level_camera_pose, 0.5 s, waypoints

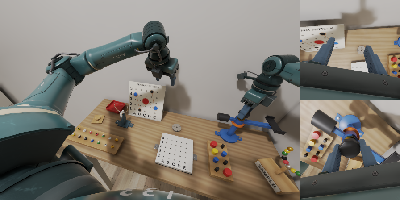R 393 352 344, 0 100 0, 85 0 53, 38. L 66 250 443, 26 87 42, 84 1 -54, 62. Base. Head 33 39. Camera 513, 0 63 78, 100 0 0
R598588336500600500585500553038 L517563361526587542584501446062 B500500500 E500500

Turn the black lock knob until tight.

R598588336499600501546500589053 E499500
